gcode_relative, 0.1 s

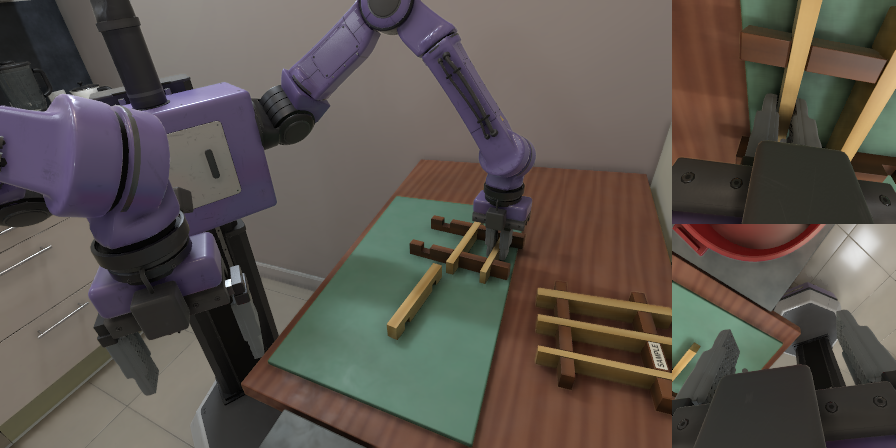R 535 -56 236, 0 1 -100, -21 -98 -1, 94. L 412 515 28, 0 0 -100, -91 -42 0, 15. Base. Camera 835 -24 520, -78 35 -52, 48 87 -14

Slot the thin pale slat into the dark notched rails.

T2 G91 G1 X0.0 Y0.0 Z0.0 A0.0 B0.0 C0.0 S33.3
